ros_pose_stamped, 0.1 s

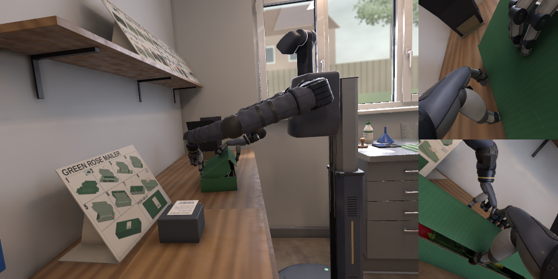R 442 -88 118, 44 3 -90, 89 5 44, 76, tips 15 0 125, 21 91 126, 4 91 125, -13 89 121, -27 88 109. L 585 -64 65, -10 0 -100, -13 99 1, 71, tips 15 -4 125, 22 -90 125, 6 -89 125, -9 -40 66, -22 -39 59. Base. Camera 340 1214 393, 15 -98 -13, -99 -14 -8
right_pose: {position: {x: 0.4421, y: -0.0883, z: 0.1178}, orientation: {x: 0.668, y: 0.709, z: 0.166, w: 0.156}}
right_gripper: {position: 0.0759}
right_thumb: {thumb_x: 0.0154, thumb_y: 0.0000, thumb_z: 0.1249}
right_index: {index_x: 0.0206, index_y: 0.0912, index_z: 0.1257}
right_middle: {middle_x: 0.0040, middle_y: 0.0905, middle_z: 0.1248}
right_ring: {ring_x: -0.0128, ring_y: 0.0888, ring_z: 0.1214}
right_little: {little_x: -0.0273, little_y: 0.0885, little_z: 0.1088}
left_pose: {position: {x: 0.5852, y: -0.0639, z: 0.0649}, orientation: {x: 0.066, y: -0.997, z: -0.001, w: 0.049}}
left_gripper: {position: 0.0708}
left_thumb: {thumb_x: 0.0146, thumb_y: -0.0039, thumb_z: 0.1248}
left_index: {index_x: 0.0217, index_y: -0.0902, index_z: 0.1252}
left_middle: {middle_x: 0.0065, middle_y: -0.0893, middle_z: 0.1252}
left_ring: {ring_x: -0.0094, ring_y: -0.0400, ring_z: 0.0657}
left_little: {little_x: -0.0216, little_y: -0.0389, little_z: 0.0591}
base: {forward: 0.0000, left: 0.0000, turn_left: 0.000}

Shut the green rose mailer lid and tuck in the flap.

right_pose: {position: {x: 0.4541, y: -0.0891, z: 0.1109}, orientation: {x: 0.676, y: 0.717, z: 0.126, w: 0.118}}
right_gripper: {position: 0.0613}
right_thumb: {thumb_x: 0.0154, thumb_y: 0.0170, thumb_z: 0.1249}
right_index: {index_x: 0.0206, index_y: 0.0862, index_z: 0.1257}
right_middle: {middle_x: 0.0040, middle_y: 0.0855, middle_z: 0.1248}
right_ring: {ring_x: -0.0128, ring_y: 0.0868, ring_z: 0.1216}
right_little: {little_x: -0.0274, little_y: 0.0886, little_z: 0.1091}
left_pose: {position: {x: 0.5836, y: -0.0647, z: 0.0641}, orientation: {x: 0.061, y: -0.997, z: -0.001, w: 0.052}}
left_gripper: {position: 0.0703}
left_thumb: {thumb_x: 0.0152, thumb_y: -0.0039, thumb_z: 0.1248}
left_index: {index_x: 0.0248, index_y: -0.0882, index_z: 0.1253}
left_middle: {middle_x: 0.0065, middle_y: -0.0894, middle_z: 0.1252}
left_little: {little_x: -0.0214, little_y: -0.0389, little_z: 0.0592}
